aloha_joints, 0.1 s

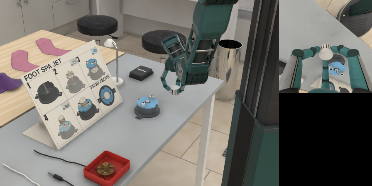R joints 87 17 79 -27 -65 -135, 59 -453 88, 0 -1 -100, 60 80 -1, 37, tips 0 -25 152, 24 14 152, -24 14 152. Torso joints 811. Base. Camera 438 982 899, -13 -86 -50, -99 14 2
[1.517, 0.291, 1.377, -0.472, -1.133, -2.360, 0.25, 0.000, -0.025, 0.152, 0.024, 0.014, 0.152, -0.024, 0.014, 0.152, 0.811, 0.000, 0.000, 0.000]

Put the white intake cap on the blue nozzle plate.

[1.455, 0.255, 1.501, -0.416, -1.188, -2.474, 0.15, 0.000, -0.014, 0.148, 0.011, 0.006, 0.147, -0.010, 0.006, 0.146, 0.811, 0.000, 0.000, 0.000]
